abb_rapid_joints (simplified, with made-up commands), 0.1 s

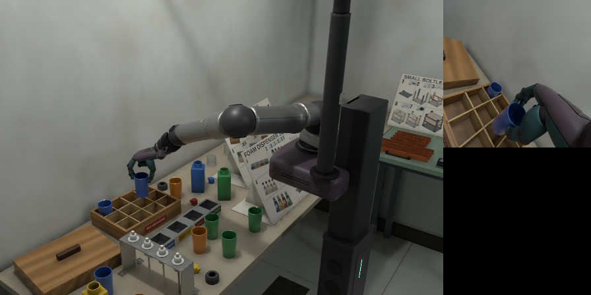R joints -77 78 -64 93 -47 -35 103, 578 358 182, 18 9 -98, 86 46 20, 46, tips 15 13 125, 24 75 125, 6 75 125, -10 42 56, -22 41 51. Torso joints 880. Base. Camera -637 1313 1026, 59 -69 -43, -76 -65 0
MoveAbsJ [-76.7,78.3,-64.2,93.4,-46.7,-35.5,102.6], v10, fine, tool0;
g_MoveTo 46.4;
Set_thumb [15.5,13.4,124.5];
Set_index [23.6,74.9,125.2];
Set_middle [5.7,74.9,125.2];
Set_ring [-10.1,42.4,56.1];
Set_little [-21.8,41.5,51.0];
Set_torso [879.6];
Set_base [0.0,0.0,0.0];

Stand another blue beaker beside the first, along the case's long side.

MoveAbsJ [-66.9,81.0,-64.3,79.1,-50.8,-42.9,100.3], v600, fine, tool0;
g_MoveTo 31.6;
Set_thumb [16.2,30.2,122.4];
Set_index [22.7,67.5,124.1];
Set_middle [5.8,66.5,123.2];
Set_ring [-10.6,41.9,56.3];
Set_little [-21.4,41.5,50.9];
Set_base [-0.2,0.0,0.0];
